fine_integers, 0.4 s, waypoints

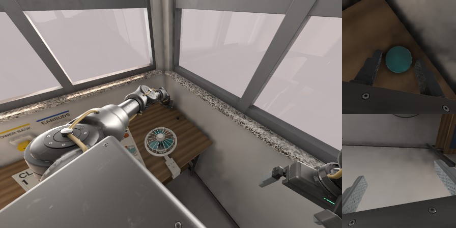R 356 -153 336, 0 0 -100, 0 100 0, 110. L 716 582 20, 50 25 -83, 45 -89 0, 54. Base. Head 40 45. Camera 114 52 708, 55 45 -70, 64 -77 0
35558,-15278,33592,19,31409,15,11000,71585,58223,1989,-28026,-6600,-8591,5439,0,0,0,6908,7794

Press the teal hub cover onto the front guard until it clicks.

35531,-15269,33601,21,31406,17,11000,71578,58267,1964,-28014,-6606,-8604,1439,2,0,1,6903,7796
